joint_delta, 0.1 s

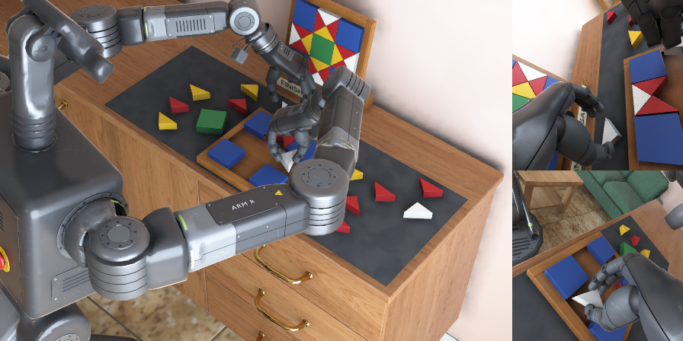R joints 97 17 -92 58 126 -80 -84, 555 -31 55, 0 0 -100, -51 86 1, 18, tips 15 29 124, 24 62 125, 7 62 125, -10 42 58, -22 41 52. L joints 88 26 -75 62 90 -58 -24, 672 103 52, 0 0 -100, -59 81 0, 46, tips 15 -16 124, 24 -77 125, 7 -77 125, -10 -41 65, -21 -39 59. Torso joints 171. Camera -265 -959 1292, 43 54 -72, 78 -63 0

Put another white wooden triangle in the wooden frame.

R501502499504498504503485t501506499i500496499m500497499r500499500l500500500 L500501500502499501500499t500500500i500500500m500500500r500501501l500500500
